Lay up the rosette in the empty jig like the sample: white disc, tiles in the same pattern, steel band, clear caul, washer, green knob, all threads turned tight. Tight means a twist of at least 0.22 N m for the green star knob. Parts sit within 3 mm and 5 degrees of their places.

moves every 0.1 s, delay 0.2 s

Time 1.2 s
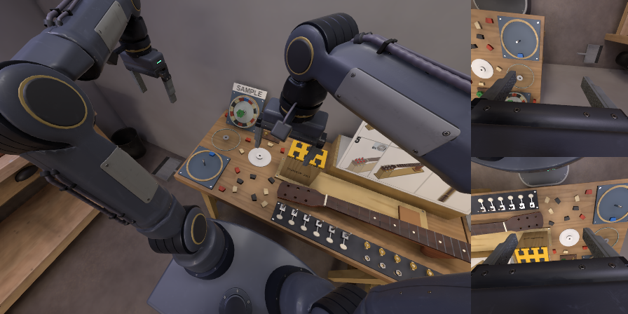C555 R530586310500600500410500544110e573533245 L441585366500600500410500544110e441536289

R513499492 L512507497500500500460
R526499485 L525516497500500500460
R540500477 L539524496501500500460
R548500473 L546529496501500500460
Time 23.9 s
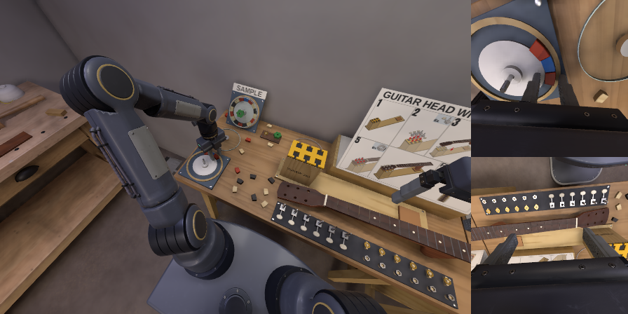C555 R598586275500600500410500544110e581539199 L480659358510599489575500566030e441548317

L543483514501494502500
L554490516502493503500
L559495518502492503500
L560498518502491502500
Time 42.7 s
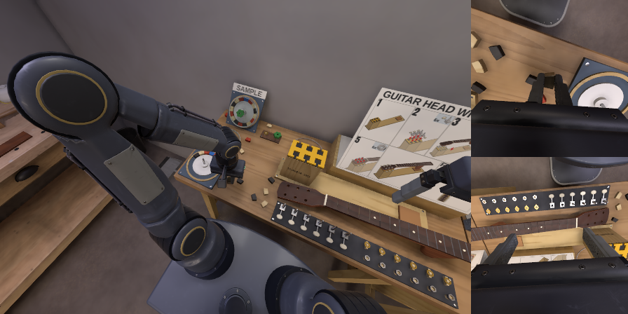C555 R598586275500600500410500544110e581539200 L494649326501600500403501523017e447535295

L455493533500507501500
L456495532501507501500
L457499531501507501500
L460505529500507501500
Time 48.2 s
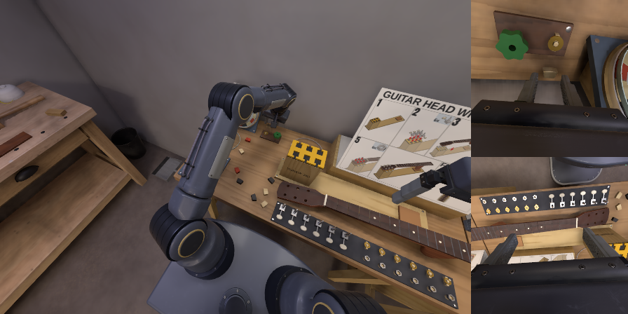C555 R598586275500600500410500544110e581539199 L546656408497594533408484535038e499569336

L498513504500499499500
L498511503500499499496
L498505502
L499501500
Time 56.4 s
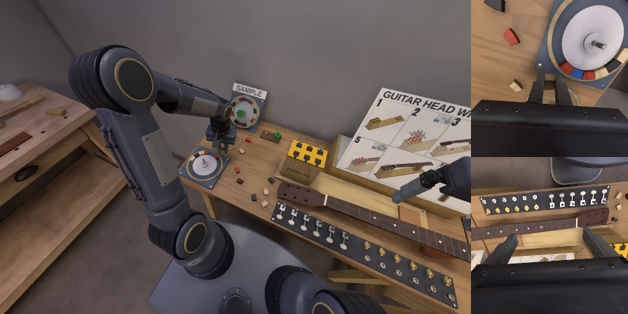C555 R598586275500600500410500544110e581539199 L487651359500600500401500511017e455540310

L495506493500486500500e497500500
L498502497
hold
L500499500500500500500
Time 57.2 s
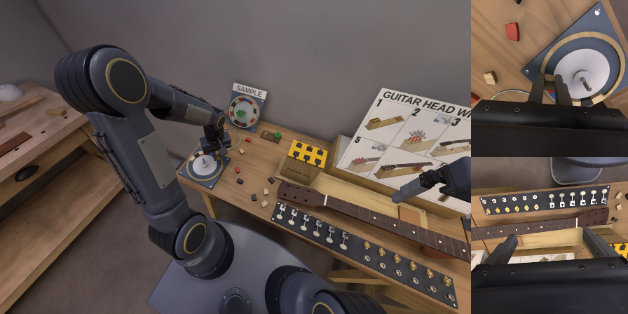C555 R598586275500600500410500544110e581539199 L483654353500600500405500468017e453539308

L500504498
L500505499
L500507500
L500507499
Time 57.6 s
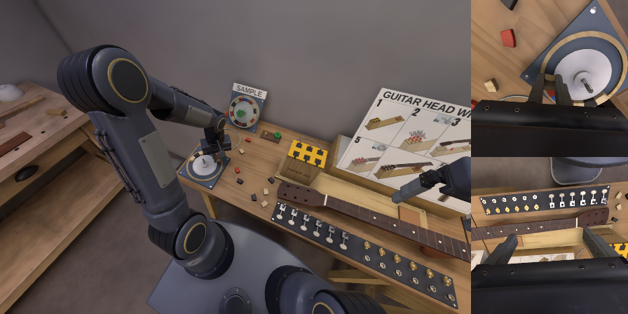C555 R598586275500600500410500544110e581539199 L483656352500600500403500476017e454539309

L499505499501501500511
hold
L500500499500500499500
hold
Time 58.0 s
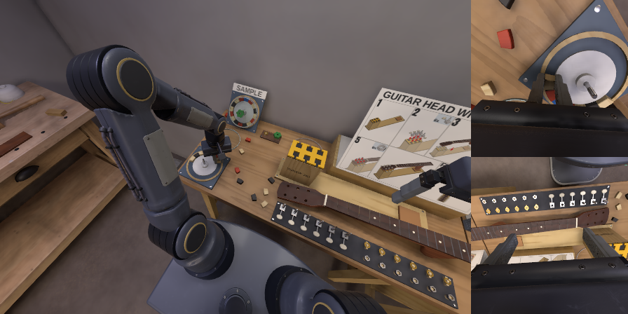C555 R598586275500600500410500544110e581539199 L483659352500600500403500476017e455540311

hold
hold
L499499499500500500472
hold
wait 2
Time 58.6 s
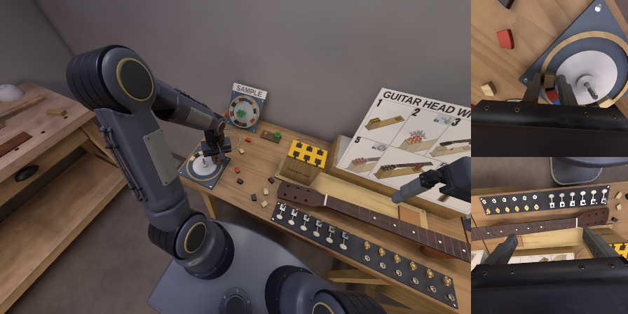C555 R598586275500600500410500544110e581539199 L483659352501600500403501476028e455540311

hold
hold
L500500500500498500500
L499500501500496500500
L499499502500495500500
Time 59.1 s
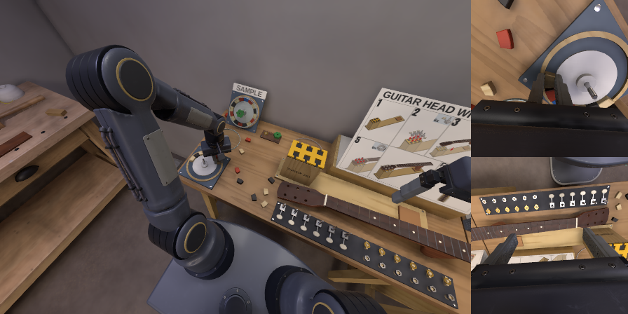C555 R598586275500600500410500544110e581539199 L483659352501600500403501476017e455540311

L499499502500494500500
L499500501500495500513
hold
hold
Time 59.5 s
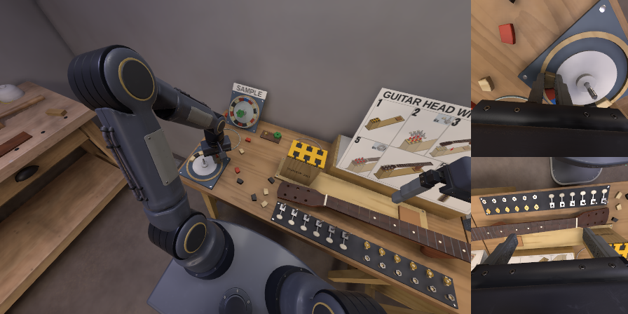C555 R598586275500600500410500544110e581539199 L483659353500600500405500469017e455540311

hold
hold
hold
L500495499
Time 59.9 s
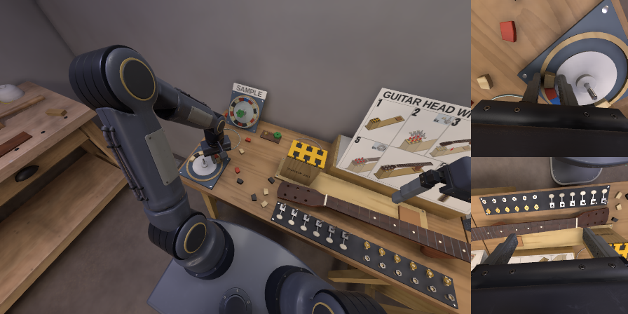C555 R598586275500600500410500544110e581539199 L483659353500600500406500467030e455540311

L500487499
L508483496
L523485488
L536491482500499500500
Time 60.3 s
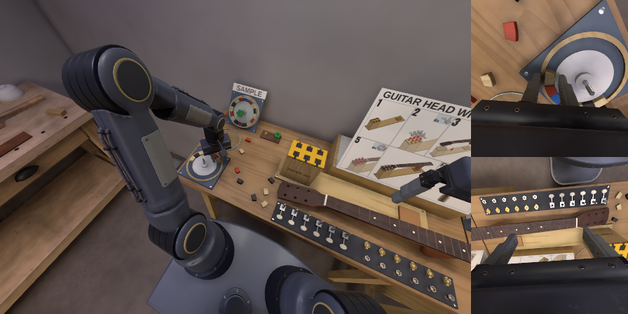C555 R598586275500600500410500544110e581539199 L483656353500600500406500467030e454540310

L541498479
L536504481500499500500
L525509486
L512509492
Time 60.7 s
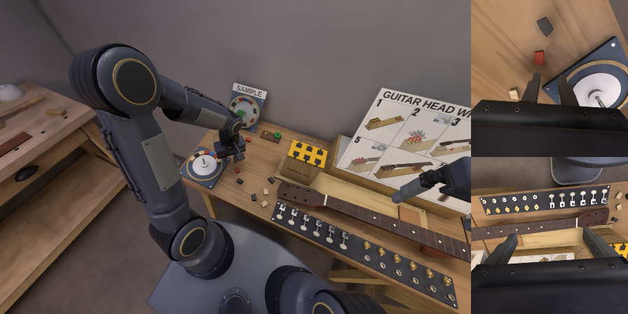C555 R598586275500600500410500544110e581539199 L499653346500600500406500466030e458538308

L504505497
hold
hold
hold
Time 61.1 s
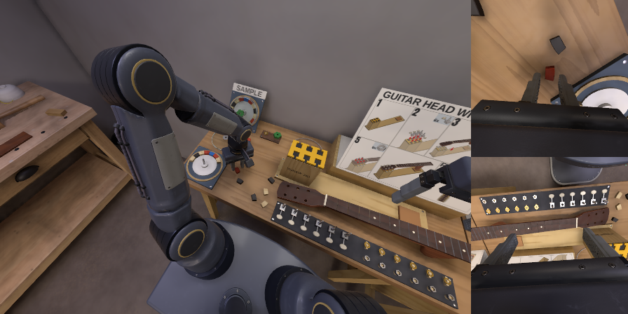C555 R598586275500600500410500544110e581539199 L504656343500600500406500466030e464539310

L499505499500498500500
L498511498500496500500
L499513498
L499511499500499500470
L499505499
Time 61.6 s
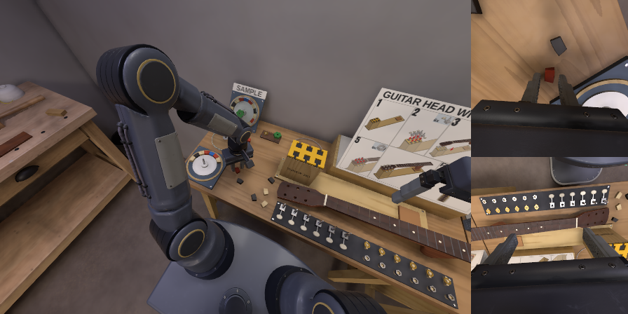C555 R598586275500600500410500544110e581539199 L504659343500600500407500463030e465540312

L499501499
hold
hold
hold
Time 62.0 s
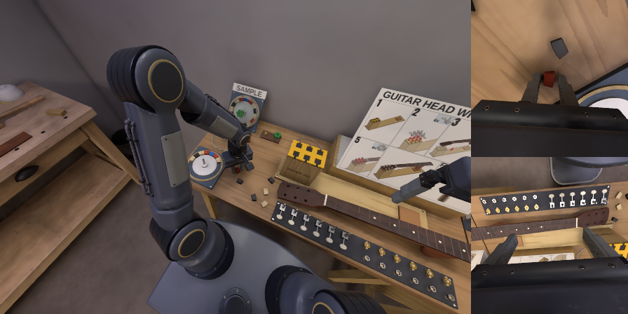C555 R598586275500600500410500544110e581539199 L504662343500600500408500462029e467541314

L500498499
L500492499
L498483500
L487474501500503500500
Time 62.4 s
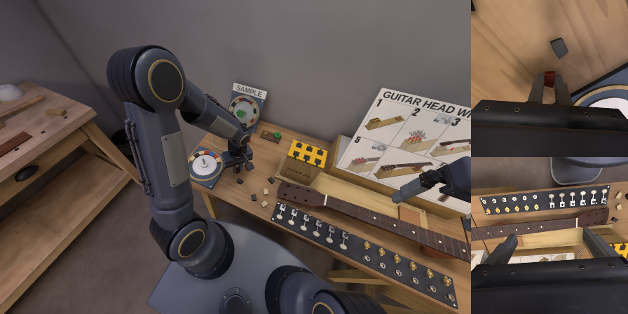C555 R598586275500600500410500544110e581539199 L504662343500600500408500462017e467541313

L475468502500507500500
L460472504500510500500
L448480506500513500500
L442486507500514501500
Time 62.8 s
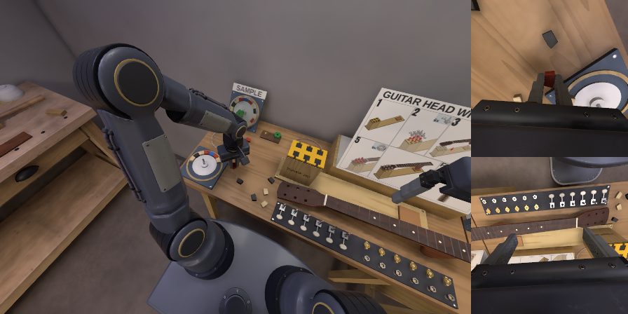C555 R598586275500600500410500544110e581539199 L498651344500600500406500467017e458537306

L442490507500514501500
L443495507500514501500
L446501506500513501500
L452512505500512501500
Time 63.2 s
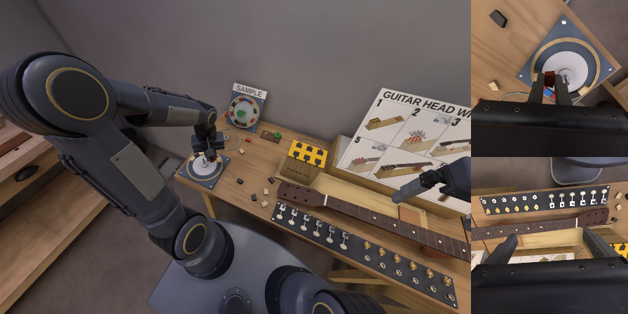C555 R598586275500600500410500544110e581539199 L475645347501600500401501487017e445536294

L463521505501510500500
L480521503501506500500
L492516501
L498509500
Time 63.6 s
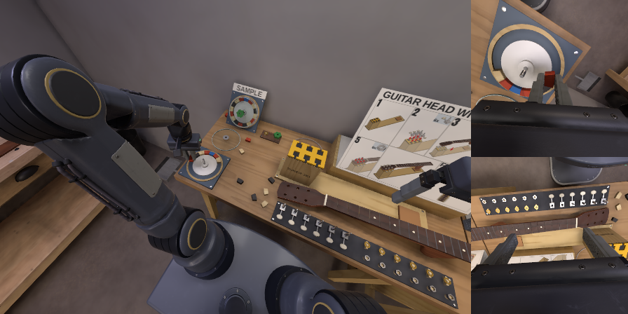C555 R598586275500600500410500544110e581539199 L454649349501600500400501505017e443536294

hold
hold
hold
hold
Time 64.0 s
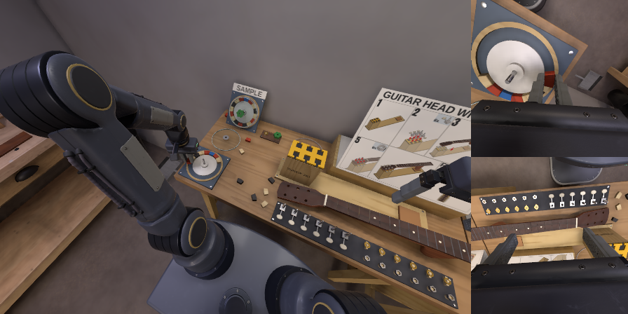C555 R598586275500600500410500544110e581539199 L452654350501600500400500506017e444537298

hold
L501499499
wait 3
L499503499
L499507499
L499509499
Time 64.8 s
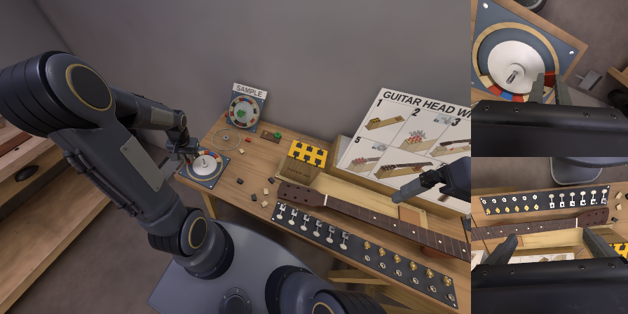C555 R598586275500600500410500544110e581539199 L453654349501600500400500506017e444537297

L500509500
L500508500
L500506501500500500513
L500503500
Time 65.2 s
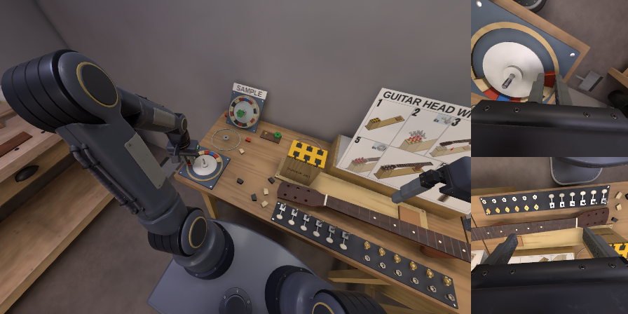C555 R598586275500600500410500544110e581539199 L452658349501600500400501506017e445538301

hold
hold
hold
hold
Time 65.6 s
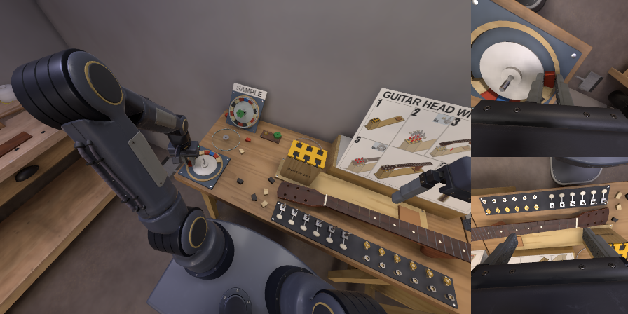C555 R598586275500600500410500544110e581539199 L453659350501600500400500506026e445538303

L500498499
L500492499
L501483499
L510473495
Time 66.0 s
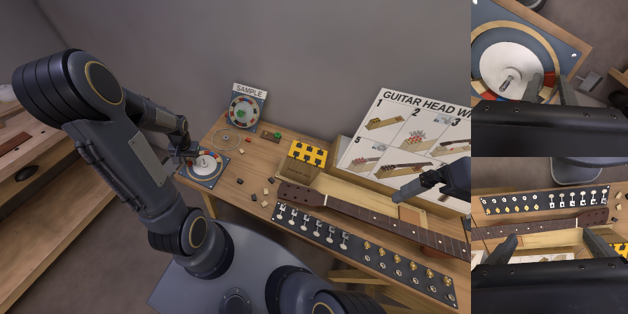C555 R598586275500600500410500544110e581539199 L453659350501600500400501506030e445538302

L522467490
L537476484500499500500
L551488479
L557497477499499500500
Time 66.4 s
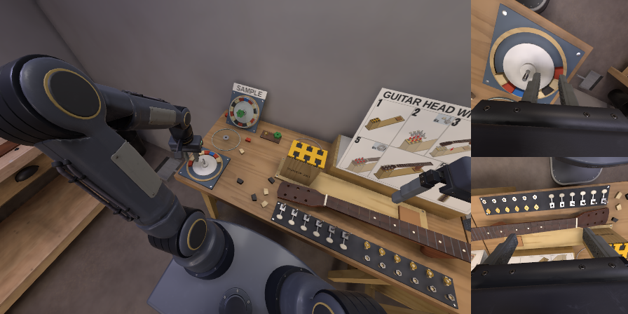C555 R598586275500600500410500544110e581539199 L459647347500600501400500506030e443536293

L556501477499498500500
L556503476
L557503475500499499500
L558503476500499499500
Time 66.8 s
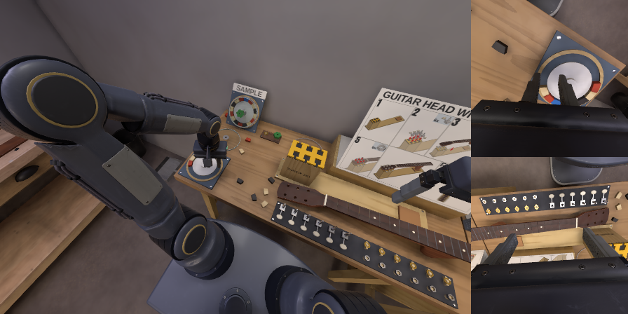C555 R598586275500600500410500544110e581539199 L484646337500600500400500504030e445535292

L558503476500499499500
L557503476500498499500
L557504476
L552509478499499499500
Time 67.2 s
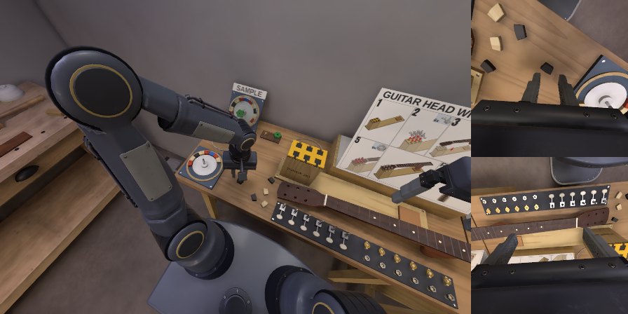C555 R598586275500600500410500544110e581539199 L509647327500600501400500502030e455536300

L545515481499499499500
L530519487
L514517494
L504510498
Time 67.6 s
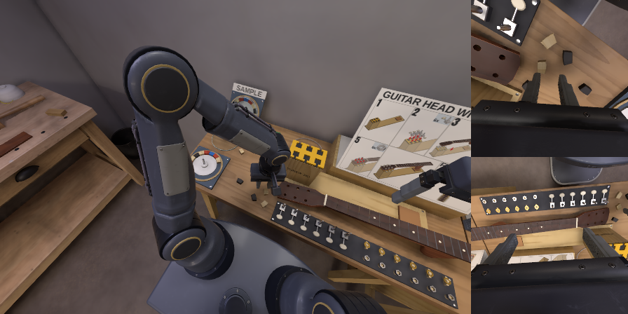C555 R598586275500600500410500544110e581539199 L530653318500600500400500500030e474538307

hold
hold
L499500500
L499501500
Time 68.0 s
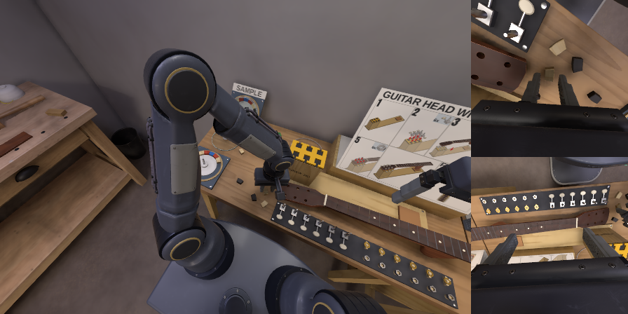C555 R598586275500600500410500544110e581539199 L532656318500600500400500500030e480539309

L499506500500499500500
L499512500500498500500
L499513499500497500500
L499511499500498500470
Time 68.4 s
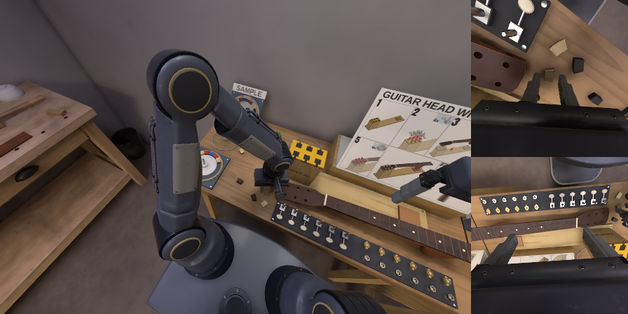C555 R598586275500600500410500544110e581539199 L532658318500600500400500499030e481540309

L499506500
hold
hold
L499499499
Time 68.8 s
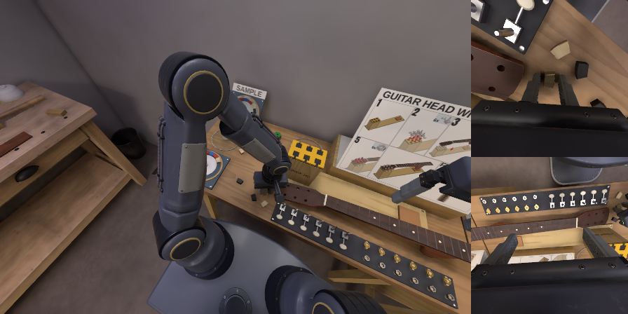C555 R598586275500600500410500544110e581539199 L532663318500600500400500497030e485541311

hold
L499498499
L499492499
L497484500
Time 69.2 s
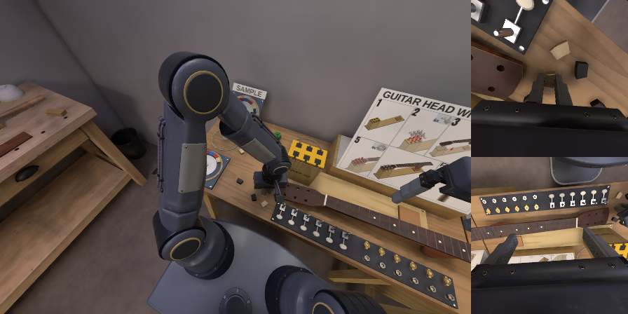C555 R598586275500600500410500544110e581539199 L532662318500600500400500497017e485541311

L488474503500498500500
L475469507500497500500
L461475512500496500500
L449483517500495500500
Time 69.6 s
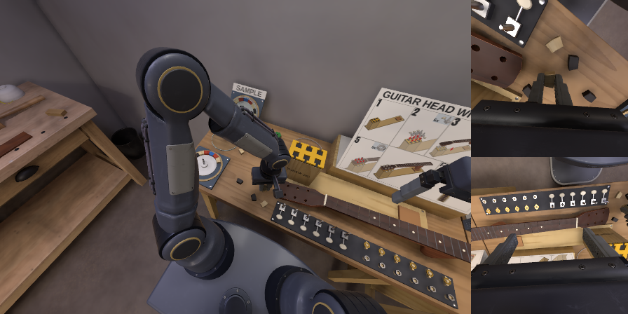C555 R598586275500600500410500544110e581539199 L528654319500600500400500495017e478539308

L444491517500494501500
L444495517500494501500
L443498518500494501500
L443499518500494501500
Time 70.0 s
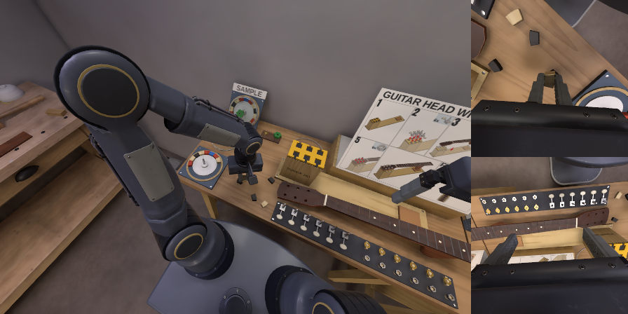C555 R598586275500600500410500544110e581539199 L507647326500600500401500487017e458535301

L444500518501494501500
L445501518501494501500
L447502517500494500500
L448504517500494500500
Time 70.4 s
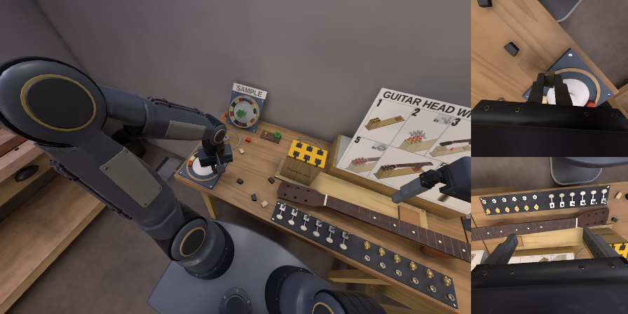C555 R598586275500600500410500544110e581539199 L485647333501600500402500479017e445535292

L450507516500495501500
L455510515501496501500
L469513511501497501500
L483513506500498501500
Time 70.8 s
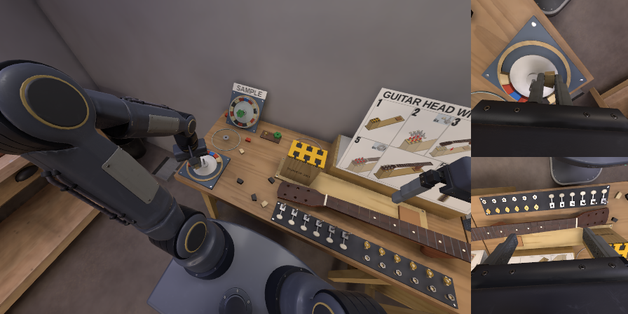C555 R598586275500600500410500544110e581539199 L463649340501600499404501471017e442535289

L493508503
L498503501
hold
hold
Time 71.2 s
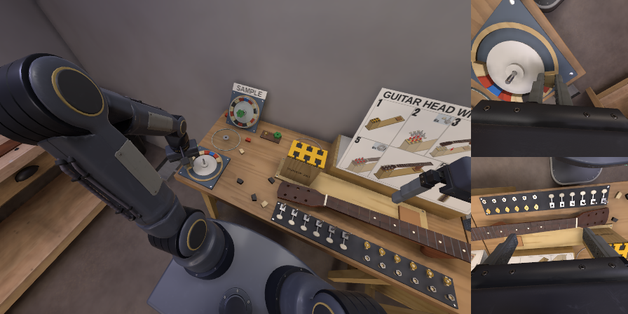C555 R598586275500600500410500544110e581539199 L453654343500600500405500468017e444536293

L500502499
L501505498
L501507498
L500508499
L500508500
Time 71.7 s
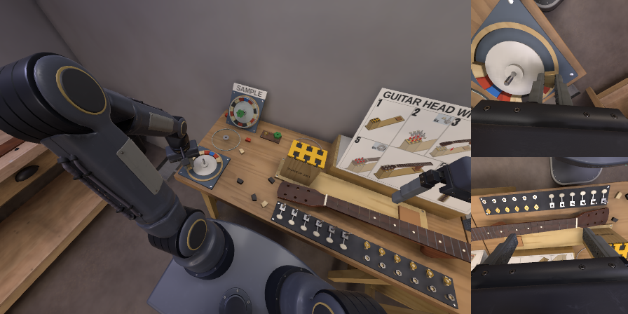C555 R598586275500600500410500544110e581539199 L453656343500600500405500468017e444536295

L499507500501500500513
L499504500
hold
hold
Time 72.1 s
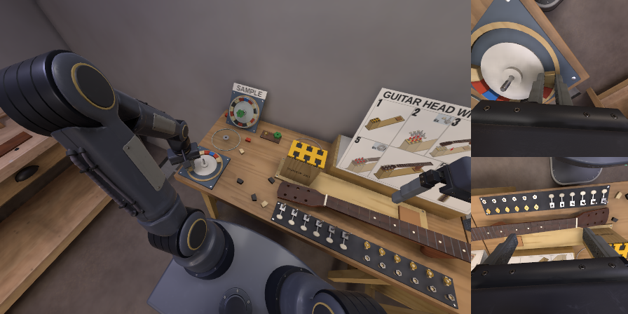C555 R598586275500600500410500544110e581539199 L453659344500600500405500468017e445537298

hold
hold
L500498500
L500491499
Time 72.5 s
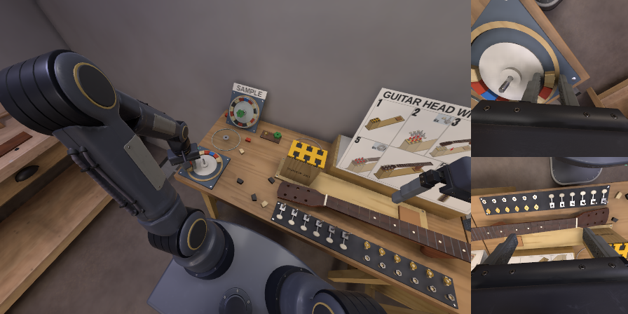C555 R598586275500600500410500544110e581539199 L453659344500600501405500468030e445537298

L502484498500501500508
L512477495500507499500
L525473492500515499500
L539478488501524498500
